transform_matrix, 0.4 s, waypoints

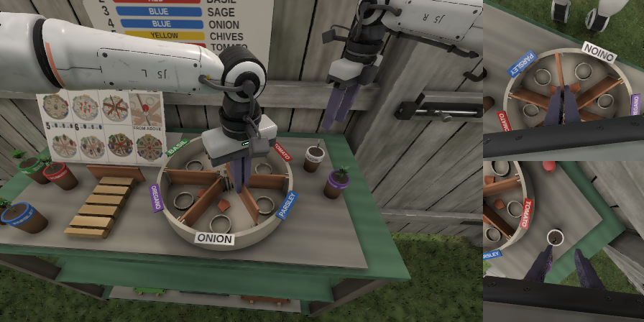R 594 -309 200, 0 0 -100, 49 -87 0, 49. L 429 -30 149, 1 0 -100, -37 93 0, 5. Base. Head -5 46. Camera 150 -7 523, 69 -6 -72, -9 -100 0
right matrix: 0.869 0.494 -0.004 0.594 0.494 -0.869 -0.001 -0.309 -0.004 -0.001 -1.000 0.200; gripper: 0.049
left matrix: -0.930 -0.367 0.006 0.429 -0.367 0.930 -0.001 -0.030 -0.006 -0.004 -1.000 0.149; gripper: 0.005
base: 0.000 0.000 0.000
head: -0.088 0.804

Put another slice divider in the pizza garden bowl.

left matrix: -0.932 -0.363 0.006 0.429 -0.363 0.932 -0.002 -0.030 -0.005 -0.004 -1.000 0.146; gripper: 0.000
